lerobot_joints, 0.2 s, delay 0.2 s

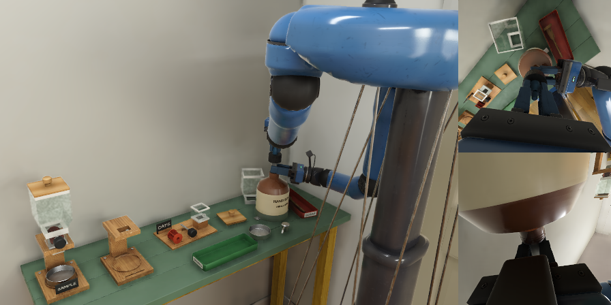R joints 24 -3 79 103 -68 72, 534 -195 214, 75 66 10, -66 75 1, 20. L joints -42 49 59 0 -108 168, 535 -197 301, 0 0 -100, -81 -58 0, 20. Torso joints 808. Base. Camera -544 894 841, 74 -58 -35, -61 -79 3
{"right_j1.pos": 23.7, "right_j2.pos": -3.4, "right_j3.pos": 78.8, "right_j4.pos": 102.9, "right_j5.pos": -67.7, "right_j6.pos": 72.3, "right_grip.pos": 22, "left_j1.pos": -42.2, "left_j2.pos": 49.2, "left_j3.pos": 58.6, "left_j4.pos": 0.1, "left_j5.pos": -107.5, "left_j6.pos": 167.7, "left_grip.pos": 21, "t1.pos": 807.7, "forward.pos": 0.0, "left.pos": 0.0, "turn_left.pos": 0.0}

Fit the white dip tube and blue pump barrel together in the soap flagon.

{"right_j1.pos": 23.7, "right_j2.pos": -3.3, "right_j3.pos": 78.6, "right_j4.pos": 103.6, "right_j5.pos": -68.0, "right_j6.pos": 71.9, "right_grip.pos": 47, "left_j1.pos": -42.2, "left_j2.pos": 48.9, "left_j3.pos": 58.3, "left_j4.pos": 0.0, "left_j5.pos": -107.2, "left_j6.pos": 167.7, "left_grip.pos": 0, "t1.pos": 807.7, "forward.pos": -0.2, "left.pos": 0.0, "turn_left.pos": 0.0}
